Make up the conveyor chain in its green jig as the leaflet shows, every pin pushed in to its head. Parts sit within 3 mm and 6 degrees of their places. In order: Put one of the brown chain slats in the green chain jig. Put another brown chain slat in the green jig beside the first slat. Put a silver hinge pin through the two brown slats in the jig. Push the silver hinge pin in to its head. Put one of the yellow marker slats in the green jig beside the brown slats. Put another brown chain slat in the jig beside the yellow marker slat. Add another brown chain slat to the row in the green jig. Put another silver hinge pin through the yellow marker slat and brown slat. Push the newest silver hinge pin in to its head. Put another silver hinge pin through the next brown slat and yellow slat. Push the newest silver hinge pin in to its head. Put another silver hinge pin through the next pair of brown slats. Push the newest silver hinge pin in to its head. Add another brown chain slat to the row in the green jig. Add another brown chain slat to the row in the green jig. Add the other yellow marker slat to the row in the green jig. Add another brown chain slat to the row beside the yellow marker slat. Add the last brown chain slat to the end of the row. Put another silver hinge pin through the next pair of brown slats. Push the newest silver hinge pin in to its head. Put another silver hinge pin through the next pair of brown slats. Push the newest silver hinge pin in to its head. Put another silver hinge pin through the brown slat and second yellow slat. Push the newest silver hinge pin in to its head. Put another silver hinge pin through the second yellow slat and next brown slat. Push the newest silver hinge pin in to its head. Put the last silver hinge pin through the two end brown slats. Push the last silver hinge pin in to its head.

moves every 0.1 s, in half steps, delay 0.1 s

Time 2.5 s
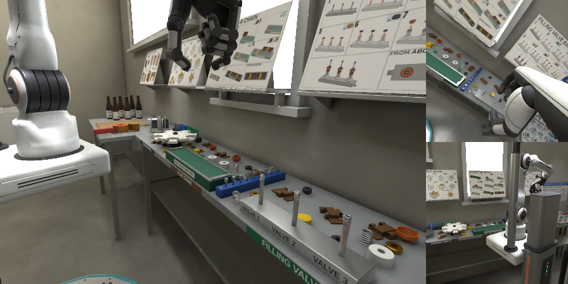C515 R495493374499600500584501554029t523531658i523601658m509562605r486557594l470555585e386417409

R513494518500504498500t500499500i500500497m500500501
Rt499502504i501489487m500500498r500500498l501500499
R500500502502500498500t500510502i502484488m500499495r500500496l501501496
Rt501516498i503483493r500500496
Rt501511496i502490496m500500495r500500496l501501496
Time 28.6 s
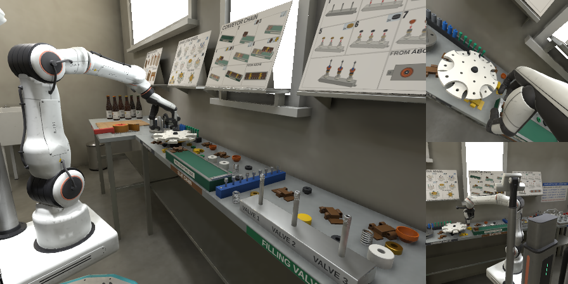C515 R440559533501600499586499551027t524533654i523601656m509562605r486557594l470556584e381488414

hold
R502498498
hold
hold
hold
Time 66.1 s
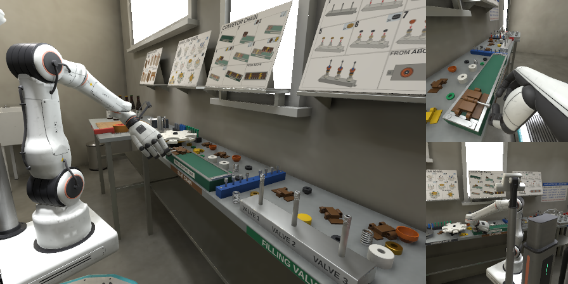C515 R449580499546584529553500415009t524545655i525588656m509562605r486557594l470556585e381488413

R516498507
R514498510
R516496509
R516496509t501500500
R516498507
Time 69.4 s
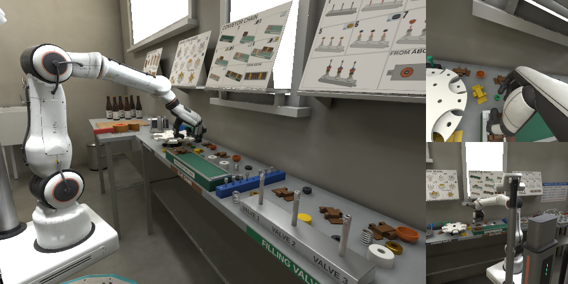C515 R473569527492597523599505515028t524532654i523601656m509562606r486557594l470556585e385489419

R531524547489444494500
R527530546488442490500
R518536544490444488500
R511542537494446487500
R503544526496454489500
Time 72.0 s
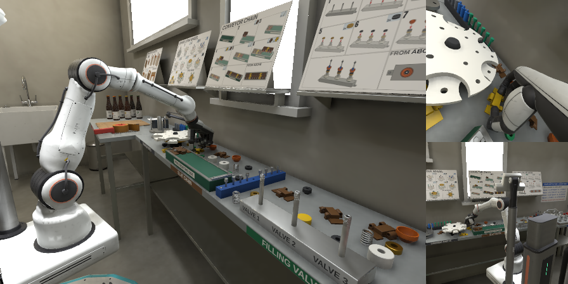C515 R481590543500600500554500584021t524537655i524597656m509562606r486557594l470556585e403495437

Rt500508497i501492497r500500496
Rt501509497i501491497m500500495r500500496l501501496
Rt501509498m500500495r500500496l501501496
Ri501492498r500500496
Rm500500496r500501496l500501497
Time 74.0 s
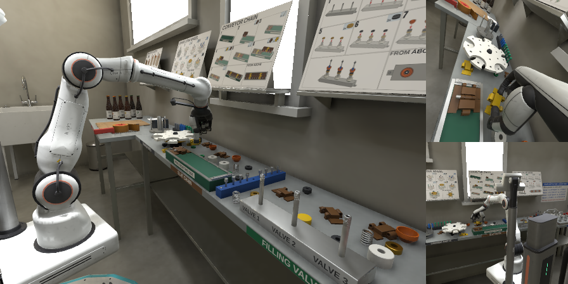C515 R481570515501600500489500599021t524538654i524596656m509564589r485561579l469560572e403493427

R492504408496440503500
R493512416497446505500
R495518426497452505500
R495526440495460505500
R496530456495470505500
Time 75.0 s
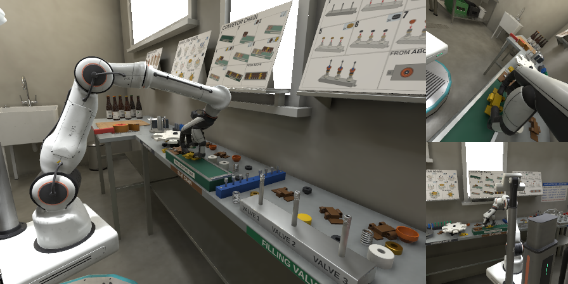C515 R479579486500600499429500570021t524538654i524596656m509564589r485561579l469560572e413496426

hold
R498498498
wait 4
R498498498
hold
hold
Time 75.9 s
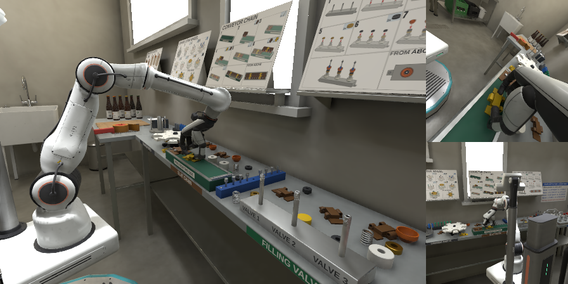C515 R479580486500600499429501570021t524538654i524596656m509564589r485561579l469560572e413496426

hold
R498500500t501504499i501496499
Rt501500500i500499500
Rt500499500i500501500
R500498498t499498500i499502500
Rt499498500i500502500
R500496498t499497500i500503499
R498492498
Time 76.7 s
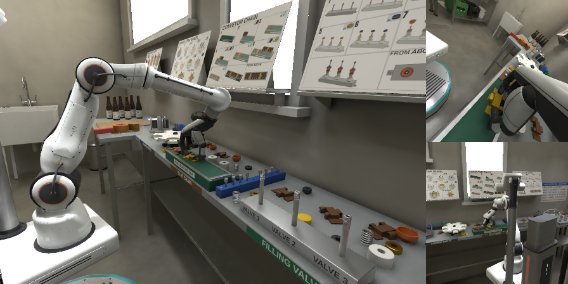C515 R479580486500600499429501570025t524535655i524598656m509564589r485561579l469560572e413496426

R498486498i500502500m500499505r500498503l501498503
R498480500t500499500m500498510r500498505l500498505
R500476500t500499500m500497511r501495507l501497509
R500484498m500499510r500498508l500499506
Rm500500506r500500506l501500504
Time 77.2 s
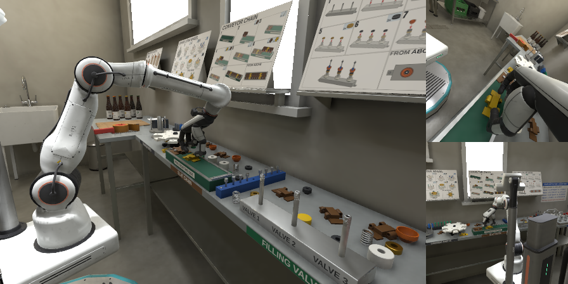C515 R479576486500600499429501570027t523533655i524601656m509561600r486557585l469557579e412496426

Rm500501504r500501505l501500502
Rr500500503l501500502
R498496498r500500503l500500502
R498484498502508498500m500500501r500500503l500500502
R498470498502520498500r500500502
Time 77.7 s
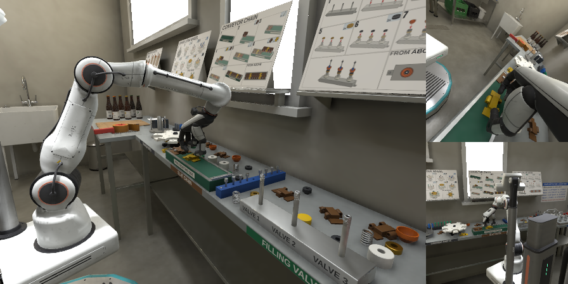C515 R478575486500600499429501571028t523532655i524601656m509562605r486557592l469557583e412496426

R498458498502536498500l501499501
R498456498502550498500l501499501
R496458499503560495500
R495466497503566495500
R495474497501568494500
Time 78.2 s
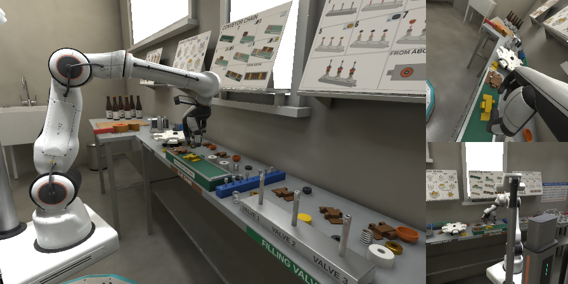C515 R478565486502600500465501594028t523532655i524601656m509562605r486557594l470556585e400491420

R496480499501568494500
R496486499501566492500
R498490498501564492500
R498494498501560494500
R498498498499554494500
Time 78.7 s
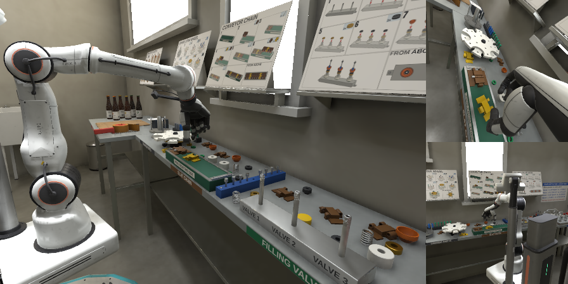C515 R478561485505600497526501596028t523532655i524601656m509562605r486557594l470556585e379488412

R496500499499550494500
R498500500497546494500
R498500500497544494500
R498502500497542494500
R498504498497542496500
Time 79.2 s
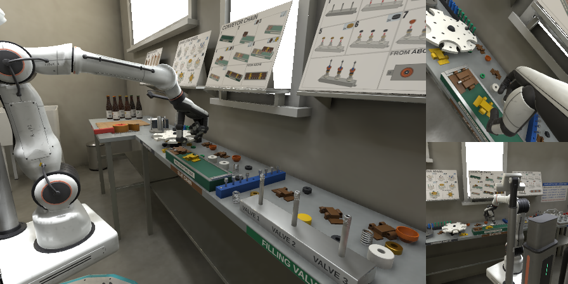C515 R478561485506600494566501575028t523532655i524601656m509562605r486557594l470556585e370489405

R500504500497542496500
R500504500495544497500
R500506500495548497500
R500510500493554497500
R500512500493558497500
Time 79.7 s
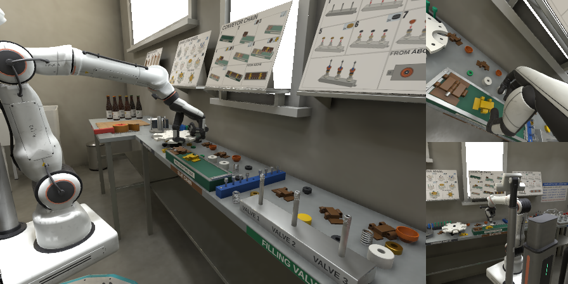C515 R477563485504599490592500540028t523532655i524601656m509562605r486557594l470556585e370490403

R502514500493564497500
R502518500492568499500
R500522500492568501500
R500524500492568501500
R500526500492566501500
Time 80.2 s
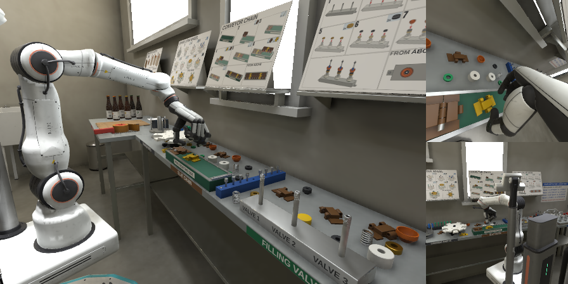C515 R477567485497599486598500480028t523532655i524601656m509562605r486557594l470556585e381488413

R500530500492562503500
R500528498493554505500
R500524498495544505500
R500518498494530503500
R500512498496520503500
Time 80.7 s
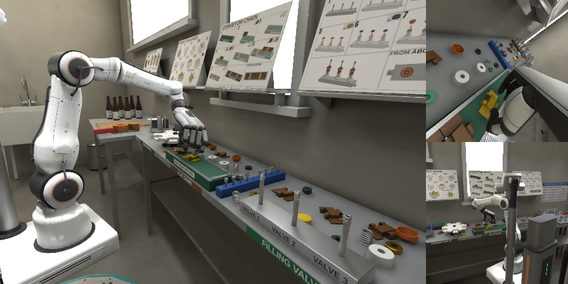C515 R477574485488598486576500435028t523532655i524601656m509562605r486557594l470556585e394491429

hold
hold
hold
R500504498500500500500
R500508498500502500500
R498518498
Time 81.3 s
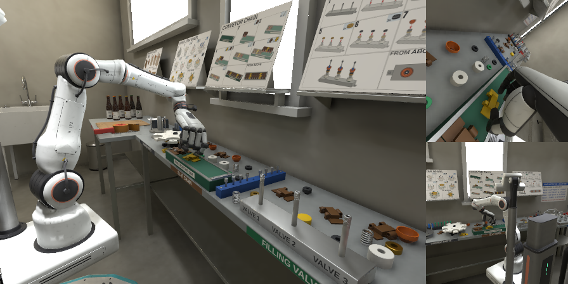C515 R477575485486598485572500431028t523532655i524601656m509562605r486557594l470556585e396492433

R498522500
R498516500
R500504498
hold
hold
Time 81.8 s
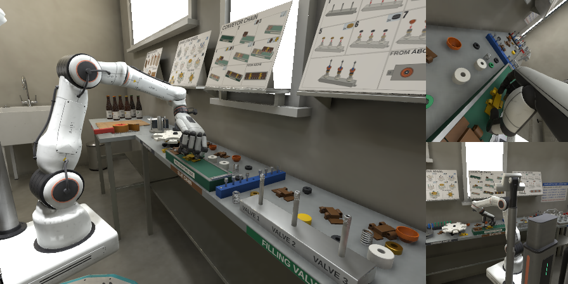C515 R477580485486598485571500430028t523532655i524601656m509562605r486557594l470556585e397493434

Rt501505500i500497500
Rt501507500i500495500
hold
Rt500504500i500495500
Rt500501499i501497499m500500499r500500499l500500499
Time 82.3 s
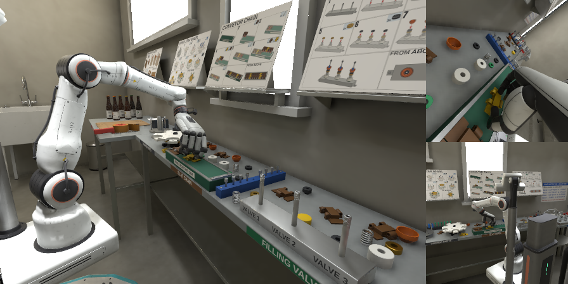C515 R477579485486598485571500430021t524537655i524598657m509562605r486557594l470556585e397493434

Rt500504498i501494498m500500495r500500496l500500496
Rt500507497i501492497l501500496
Rm500500495r500500496l501501496
Rt501509497i502491497m500500496r500500496l501501496
Rm500500496r500500496
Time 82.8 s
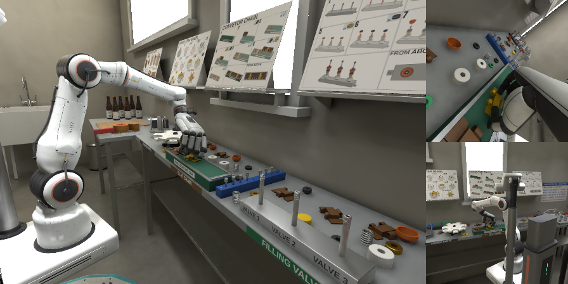C515 R477579485486598485571500430020t524538654i524596656m509562600r486557589l470556580e397493434

Rm500500496r500501496l501501497
R500496498m500500496r500501496l500501497
R500482500i501491497m500500496r500501496l500501497
R500466500500496500500m500500496r499501496l500501497
R496454503500482502500m500501496l500501497
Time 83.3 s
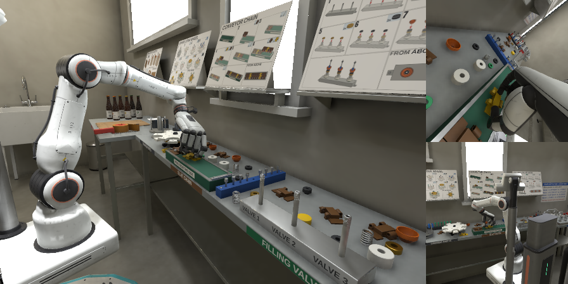C515 R477577485486598485572500430019t524538654i524596656m509562593r486558583l470558575e397493433

R493454507500468502500r499502498
R492460512502452502500
R488468514502438502500m500501499r500502499l500501499
R487478517502430502500
R487488517504428501500r500502499
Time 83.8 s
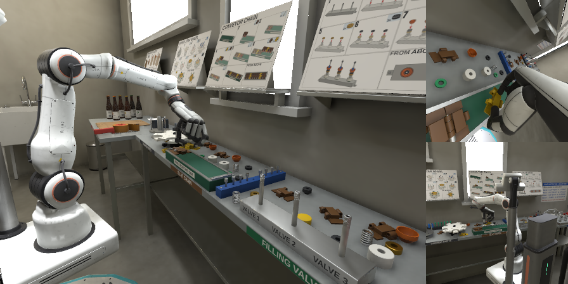C515 R475567488491598480594502465020t524538654i524596656m509564590r486560580l469559572e390490425

R489496516505430503500
R489502516503430504500
R489512516502432502500
R488520514504436501500
R490528510505448503500
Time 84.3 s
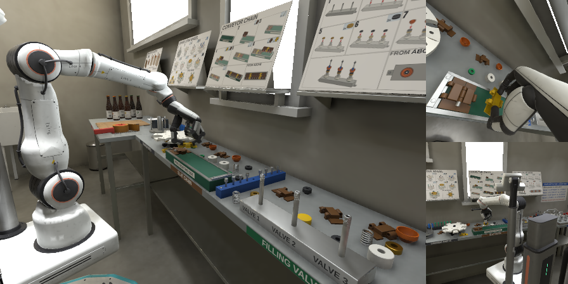C515 R473568492502597477596505529020t524538654i524596656m509564589r486561580l469560572e380488412

R493534507504462501500
R497536505504478501500
R498530500502490502500
R500516498
hold
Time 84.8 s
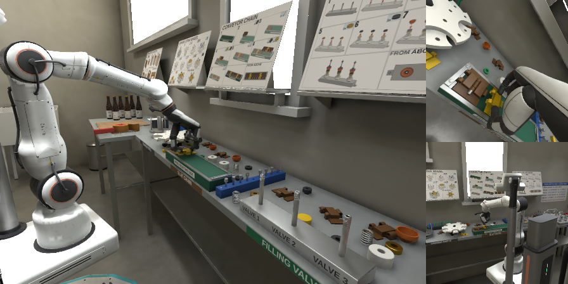C515 R472576494505598479585507553020t524538654i524596656m509564589r486561580l469560572e377489408

hold
R502504498
R504506497
R502508500
R500506502
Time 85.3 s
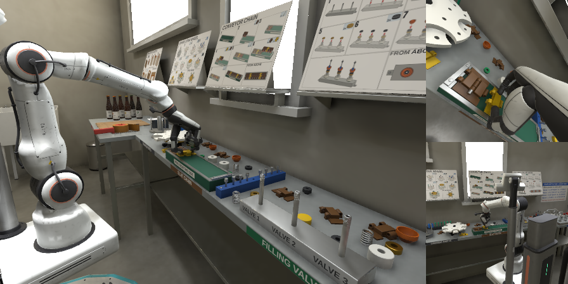C515 R472577494505598480585506552020t524538654i524596656m509564589r486561580l469560572e377489409

R500506502
R502504502500500498500
R500504502503500493500
R498502500506500491500
R496500501507500493500
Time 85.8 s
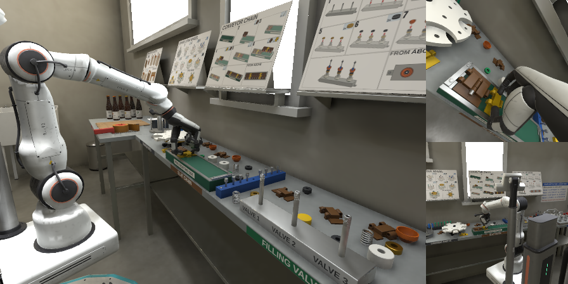C515 R472579495508598481585503552021t524538654i524595656m509564589r486561580l469560572e378489409

R494500501
R493500505
R493500507
R494500509
R494500509
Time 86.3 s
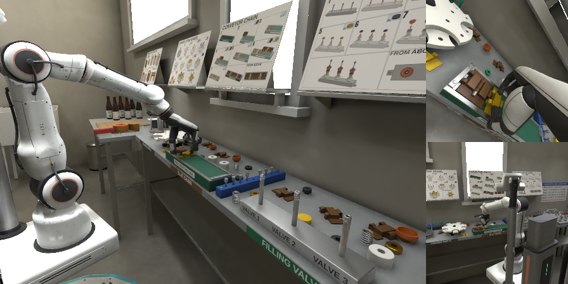C515 R471579496510598483585500552020t524538654i524595656m509564589r486561580l469560572e376489407

R494500509
R497500507
R498500502
hold
hold
hold
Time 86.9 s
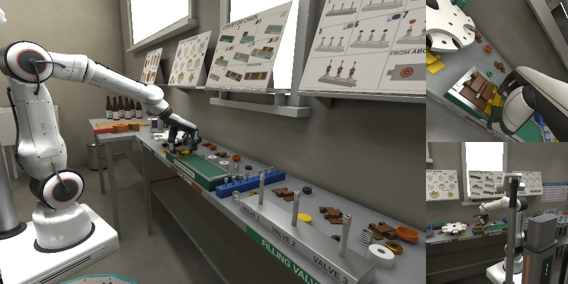C515 R470579498510598483585500552020t524538654i524595656m509564589r486561580l469560572e377489408

hold
hold
R502500498
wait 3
R500502500t501504499i501496499
Rt499500500i500499500
Rt500499500i500501500
Rt500499500i500502500
R500500498t500498500i500502500
R500498498t500497500i500503500
R500494498t499496501i499503500
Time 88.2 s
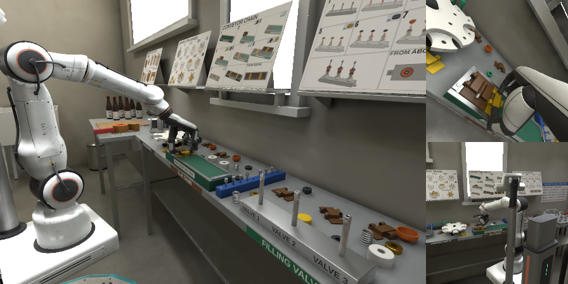C515 R470579498510598483585500552024t524536654i524597656m509564589r486561580l469560572e377489408

R500488500t500498500i499503500
R500478500m500499506r500497504l501498505
R500474500m500499508r500496505l500498504
R500482498m500500508r500497509l501497508
Rm500500508r500500506l500499505
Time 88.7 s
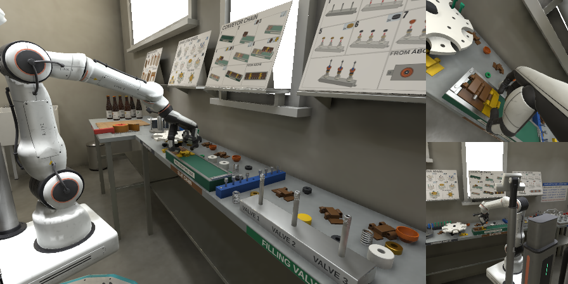C515 R470576498510598483585500552028t524533654i523601656m509563594r486558583l469558575e376489407

Rm500499507r500500504l500500505
Rm500499506r500500503l500500502
R500498500r500500503l501500502
R500490500m500500502r500500503l501500502
R500480500r500500503l501500502
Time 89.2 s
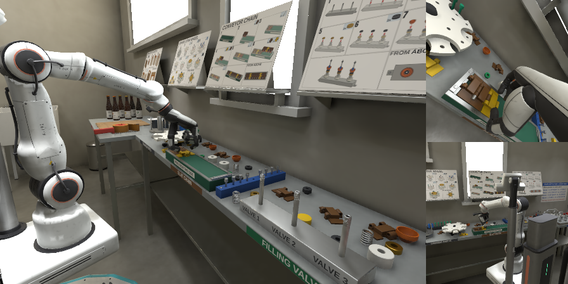C515 R470575498510598483585500552028t524533654i523601656m509562604r486558591l469557582e376489407

R500478498l500499502
R500482498
Rl501499501
hold
hold
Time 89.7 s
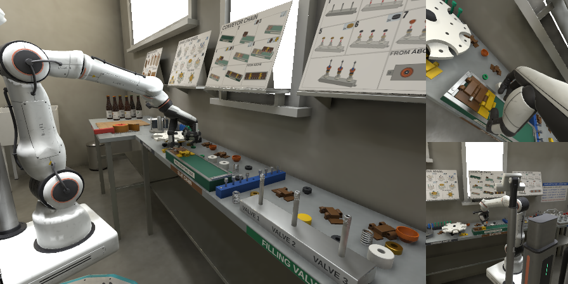C515 R470571498510598483585500552028t524533654i523601656m509562605r486557594l469556584e376489406

B504501500
B516505500
B529509499
R503502504498500500500 B533511499
B526509500
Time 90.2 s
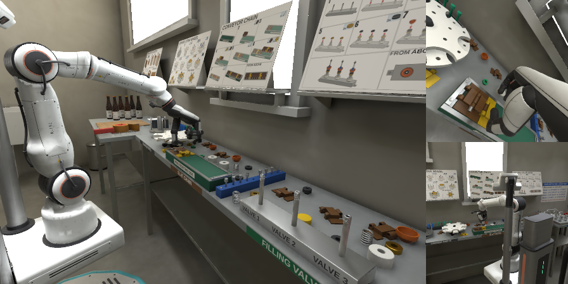C515 R474571506510598483585500552028t524533654i523601656m509562605r486557594l470556585e378489412

hold
hold
hold
hold
hold
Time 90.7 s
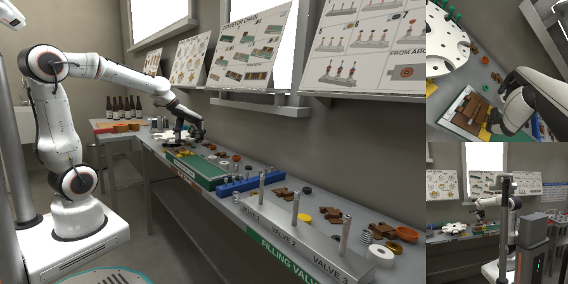C515 R476571510510598483585500552027t524533654i523601656m509562605r486557594l470556585e381489419

hold
R498498500
R490492514500504502500
R479484530503508504500
R465474553503514508500
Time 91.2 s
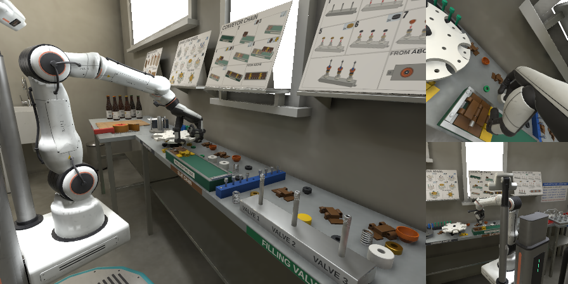C515 R474570512509598483586501551027t524533654i523601656m509562605r486557594l470556585e382489419

R453466569506520509500
R449462578506522511500
R447462577506520511500
R455468567506518509500
R463474553506514509500
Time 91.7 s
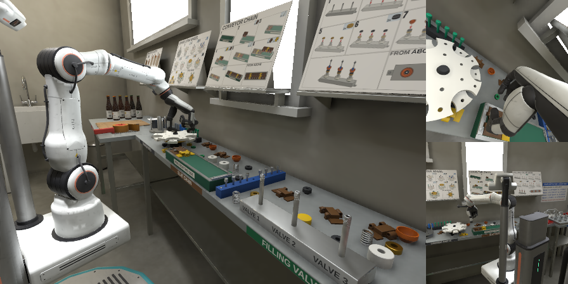C515 R461561532498599487594506534027t524533654i523601656m509562605r486557594l470556585e388489428

R476482535503510508500
R484488523503506506500
R492492512
hold
hold
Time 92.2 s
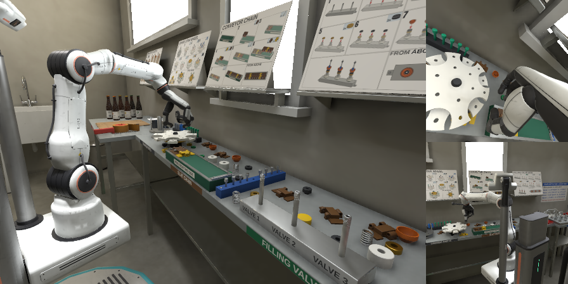C515 R455557540493599490596509528027t524533654i523601656m509562605r486557594l470556585e390489435

hold
hold
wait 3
Rt505502502i500505503m500500501
Rt536521504i499529510m499499521r500499507l500500502
Rt563549493i504568504m497541565r497512549l499500520
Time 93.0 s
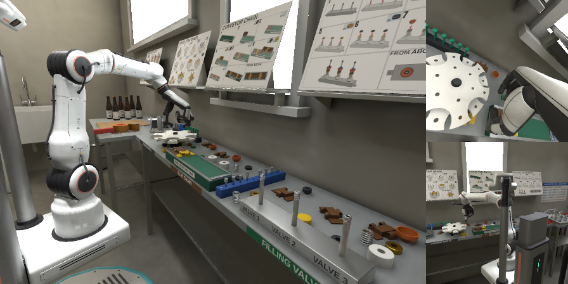C515 R455557539493599490596509528028t527534656i523604658m509562606r486557594l470556585e390489435

Rt564574472i506587483m496616563r490572576l489530556
Rt532584454i514568473m499645520r489633546l475588553
Rt499569453i512534478m501608479r490634494l473615513
R499496496t484540472i508512489m501544475r498579468l481587481
Rt493512491i503502498m500507494l495534479
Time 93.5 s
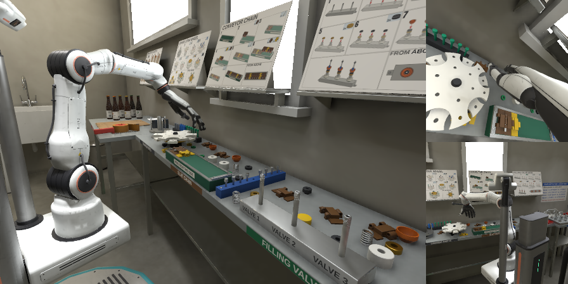C515 R456557539493599490596509528045t593637610i536701640m506706656r474693651l444654638e390489435

Rt495497507i502489511m500464521r502491507
Rt490485519i504478520m501386517r505423531l503474517
Rt475476525i503463528m501354461r510362497l516412516
Rt467475519i502470520m501392421r510370437l526386470
Rt472482513m501459429r512430417l520416436
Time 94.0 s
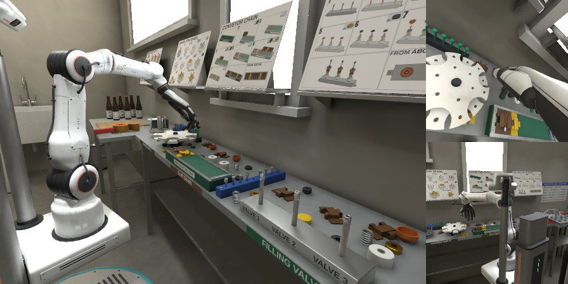C515 R455557539493599490596510528000t569625629i541673664m507571648r476589661l452610647e390489435

Rt483495501i500488505r503486448l512472441
Rt495496500m500500490r498501482l504500474
Rt500497499m500501492r499501492l502501493
R493498507t501496501m500502494l501500496
R482498522502502502500t500498500
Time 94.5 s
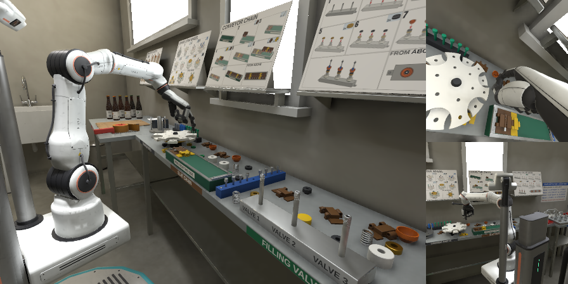C515 R455557539493599490596509528000t547612634i541656672m508556592r486553585l469553579e390489435

R467496542507506503500t499500500
R450494564509508505500
R434492583511508506500
R425494593514510508500
R422496597514512508500
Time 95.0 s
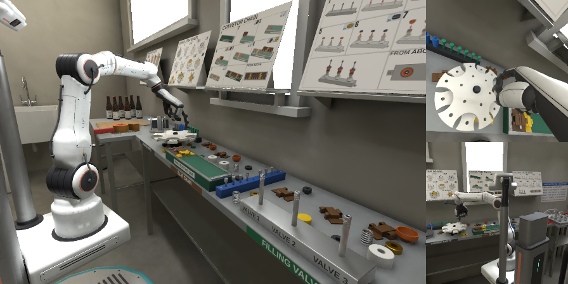C515 R442556556489599498597511523000t547611634i541656672m508557591r486553583l469553577e391491443

R422498599514512508500
R422502599514514508500
R422506599516516509500
R426514599516520509500
R430526598514524512500
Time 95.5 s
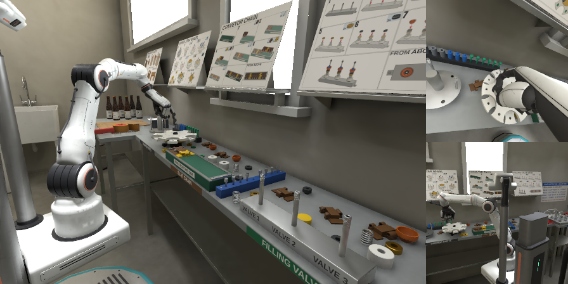C515 R420557585484598512598515511000t547611634i541656672m508557591r486553583l469553577e390497463

R441542588514528512500
R457556569512532512500
R476558547508532513500
R491552532506528511500
R499540518505520507500
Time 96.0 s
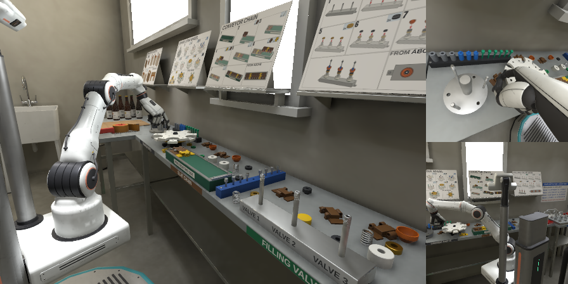C515 R408570605480595525596524485000t547611634i541656672m508557591r486553583l469553577e387511484

R502528510503514506500
R503514504503508504500
hold
hold
R500496498
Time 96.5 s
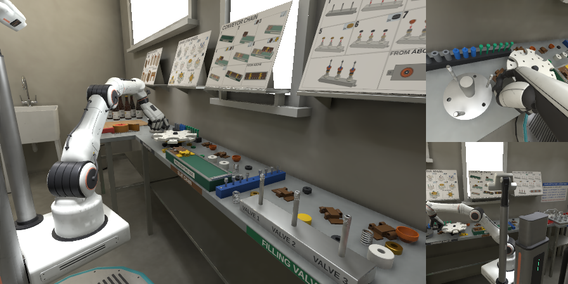C515 R408576607479593529593528476000t547611634i541656672m508557591r486553583l469553577e387515488

hold
hold
R503512495
R507526493
R507526495
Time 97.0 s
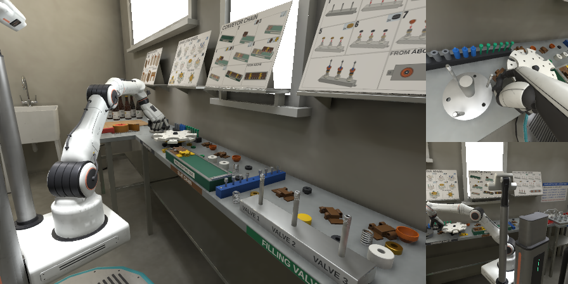C515 R408578607479593529593528477000t547611634i541656672m508557591r486553583l469553577e387515488

R503516495
R501508496
hold
R500502498
Ri499501500
